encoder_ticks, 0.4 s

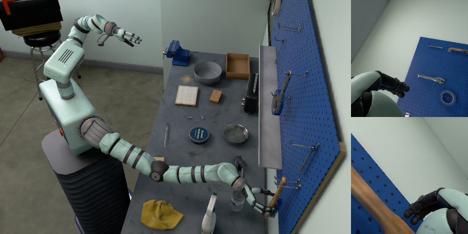R joints 34 59 30 47 -24 -52 157, 410 -888 457, 70 -71 -7, -71 -70 0, 45, tips 13 11 105, 18 68 106, 3 68 105. L joints 100 62 -41 120 93 -49 30, 350 -23 694, 61 -53 -59, 3 76 -64, 81, tips 13 10 103, 18 -89 104, 3 -90 105. Torso joints 450. Camera -212 -1172 1537, 39 57 -73, 82 -57 -1
2439,2724,2389,2583,1771,1460,3835,45,13,11,105,18,68,106,3,68,105,3182,2751,1587,3409,3103,1485,2387,81,13,10,103,18,-89,104,3,-90,105,450

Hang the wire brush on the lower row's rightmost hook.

2346,2682,2453,2759,1851,1373,3783,72,13,-6,104,18,84,105,3,84,105,3183,2752,1587,3409,3104,1484,2387,81,13,10,103,18,-89,104,3,-89,105,449
